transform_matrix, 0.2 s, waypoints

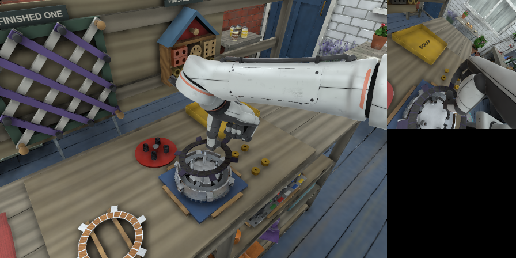R 579 -25 135, 0 3 -100, 0 -100 -3, 16, tips 24 39 156, 25 89 156, 9 64 89, -14 61 80, -31 59 73. Base. Camera 238 390 614, 59 -51 -63, -63 -77 3
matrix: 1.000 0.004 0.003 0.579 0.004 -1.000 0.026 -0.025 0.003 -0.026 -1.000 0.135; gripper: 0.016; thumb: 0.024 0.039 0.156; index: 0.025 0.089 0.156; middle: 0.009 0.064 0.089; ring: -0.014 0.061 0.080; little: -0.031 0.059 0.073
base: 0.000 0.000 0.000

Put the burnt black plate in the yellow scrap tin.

matrix: 0.999 0.053 0.002 0.602 0.053 -0.998 0.025 -0.049 0.003 -0.025 -1.000 0.152; gripper: 0.000; thumb: 0.025 0.052 0.150; index: 0.027 0.078 0.152; ring: -0.015 0.061 0.080; little: -0.030 0.059 0.073
